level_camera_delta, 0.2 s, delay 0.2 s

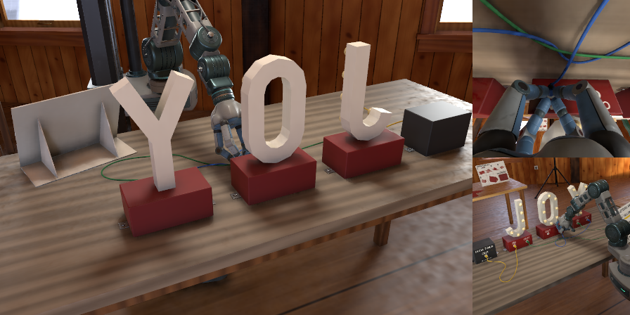R 1 542 1014, 28 77 -57, 87 -45 -18, 12, tips 0 -18 156, 17 0 155, 0 13 156, -14 0 156. Base. Camera 599, -1 47 88, 100 3 0

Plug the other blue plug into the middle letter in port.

R499501500500500500518t500495502i507500502m500512502r487500503 B500500500
